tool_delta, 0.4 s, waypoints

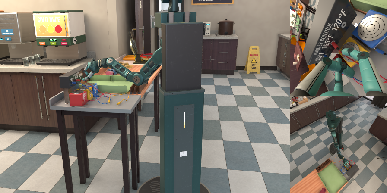R -463 472 1990, -71 70 11, 69 72 -10, 29, tips 0 29 107, 17 10 152, -17 10 152. Base. Camera 645, -1 30 95, 100 2 0

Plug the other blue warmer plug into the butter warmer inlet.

R535565460500495495501t500501500i499499499m500500500 B500500500
